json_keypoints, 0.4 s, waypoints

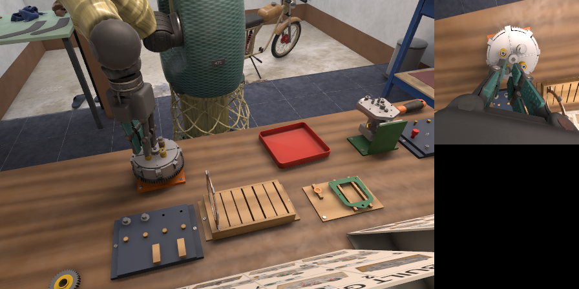R 743 -345 122, 0 1 -100, 51 86 0, 15. Base. Camera 1266 -307 529, -73 19 -65, 29 96 -4
{"arm": {"points": [743.4, -345.3, 241.5, 734.2, -359.6, 121.5, 752.1, -329.5, 121.6]}, "base": [0.0, 0.0, 0.000]}

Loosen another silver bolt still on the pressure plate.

{"arm": {"points": [742.4, -345.3, 241.7, 724.8, -346.4, 121.7, 759.6, -342.2, 121.7]}, "base": [0.1, 0.0, 0.000]}
